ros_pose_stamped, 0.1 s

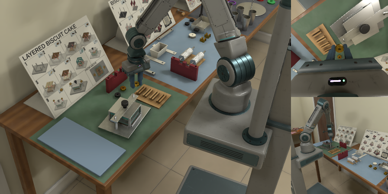R 453 40 929, 0 0 -100, 51 86 0, 26. Base. Camera -145 1244 1982, 32 -70 -64, -91 -42 1
pose: {position: {x: 0.4533, y: 0.0401, z: 0.9287}, orientation: {x: 0.266, y: 0.964, z: 0.001, w: 0.000}}
gripper: {position: 0.0260}
base: {forward: 0.0000, left: 0.0000, turn_left: 0.000}

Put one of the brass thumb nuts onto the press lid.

pose: {position: {x: 0.4453, y: 0.0562, z: 0.9256}, orientation: {x: 0.167, y: 0.986, z: 0.000, w: 0.001}}
gripper: {position: 0.0102}
